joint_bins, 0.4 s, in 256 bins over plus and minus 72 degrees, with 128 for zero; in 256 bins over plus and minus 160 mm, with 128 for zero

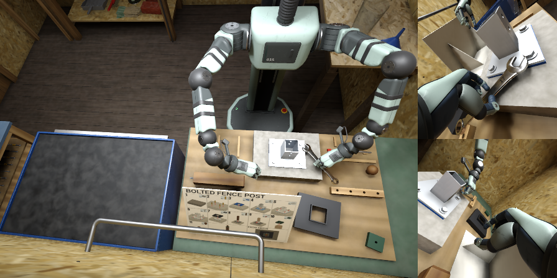R joints 106 24 46 53 -12 -56 -79, 637 -92 191, 6 33 -94, 15 93 34, 15, tips 13 20 105, 13 59 106, 6 37 62, -8 34 56. L joints 123 27 0 92 -34 -19 -60, 539 197 81, -2 -20 -98, -61 78 -15, 7, tips 15 -24 91, 15 -50 92, 5 -37 57, -8 -34 51. Torso joints 707. Base. Camera 889 -161 1136, -38 -12 -92, -10 99 -9

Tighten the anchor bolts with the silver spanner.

128 128 128 128 128 128 128 49 128 128 128 128 128 128 128 128 128 128 128 128 129 128 128 128 128 128 128 0 128 128 128 128 128 128 128 127 125 128 127 125 128 128 128 128
